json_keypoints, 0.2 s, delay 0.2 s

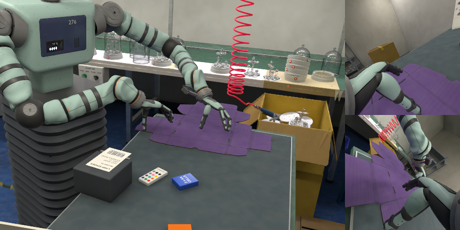R 421 145 878, 15 18 -97, 43 87 23, 81, tips 12 -10 103, 18 89 104, 3 89 105. L 575 279 872, 26 -38 -89, -96 -22 -19, 81, tips 12 10 103, 18 -88 105, 3 -90 105. Base. Camera 1223 -722 1416, -59 70 -39, 75 66 4
{"right": {"points": [402.1, 124.1, 994.7, 399.1, 101.5, 866.6, 442.2, 189.4, 889.6], "thumb": [12.5, -10.2, 102.9], "index": [17.7, 89.0, 104.3], "middle": [3.3, 89.2, 105.1]}, "left": {"points": [543.3, 324.8, 978.4, 526.6, 268.4, 862.3, 622.9, 290.4, 881.4], "thumb": [12.3, 10.0, 103.3], "index": [18.0, -88.0, 104.6], "middle": [3.4, -89.8, 105.4]}, "base": [0.0, 0.0, 0.000]}

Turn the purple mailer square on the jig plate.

{"right": {"points": [399.8, 145.9, 986.5, 393.7, 129.9, 857.5, 435.1, 217.7, 883.9], "index": [17.6, 88.5, 103.7], "middle": [3.4, 89.4, 105.1]}, "left": {"points": [568.4, 398.0, 982.7, 552.2, 365.3, 857.8, 648.4, 382.9, 881.2], "thumb": [12.4, 10.4, 103.6], "index": [17.9, -88.8, 104.6], "middle": [3.5, -90.0, 105.4]}, "base": [0.0, -0.1, 0.000]}
